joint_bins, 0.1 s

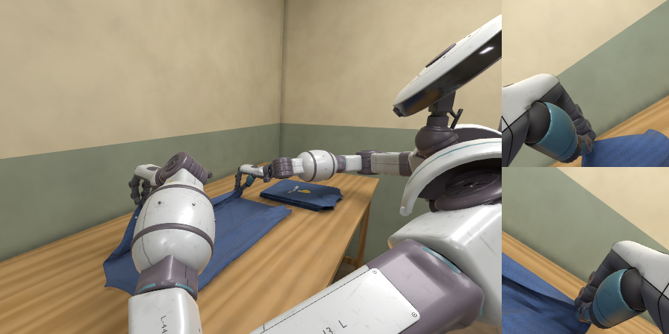R joints 105 56 -76 111 13 -56 74, 886 -228 67, 55 0 -84, 84 1 55, 0, tips 21 48 155, 30 63 155, 6 63 155. L joints 90 52 -43 113 23 -65 50, 879 268 170, 55 1 -84, -84 -1 -55, 0, tips 21 -51 153, 29 -63 155, 6 -64 155. Torso joints 283. Base. Camera 210 677 454, 54 -81 -24, -83 -56 0

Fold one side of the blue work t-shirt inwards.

128 128 128 129 128 128 128 0 128 128 128 128 128 128 128 128 128 128 128 128 128 128 128 128 0 128 128 128 128 128 128 128 128 128 128 128 128 128
